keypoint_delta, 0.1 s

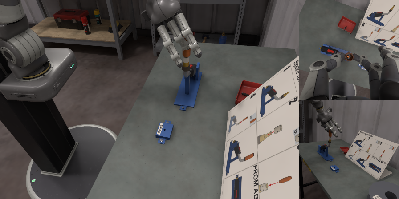R 81 363 651, 49 87 -8, -6 -6 -100, 18, tips 0 -23 174, 30 94 177, 0 19 176, -30 95 176. Camera 629, -6 68 73, 100 9 0

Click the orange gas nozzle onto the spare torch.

R499502501500499486502501515t500528487i500500500m500457475r500500500
